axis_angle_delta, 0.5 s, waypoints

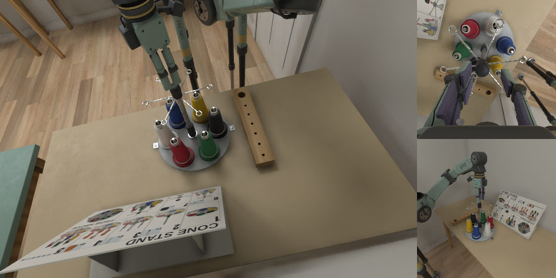R 573 -185 311, -1 0 -100, -92 -40 1, 47. Base. Camera 973 -106 646, -50 -2 -87, 18 97 -13

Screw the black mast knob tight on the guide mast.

position: -4.7 -9.2 0.5; rotation: 0.01 -0.01 1.00 24.8; gripper: 8.0
base: 0.0 0.0 0.0
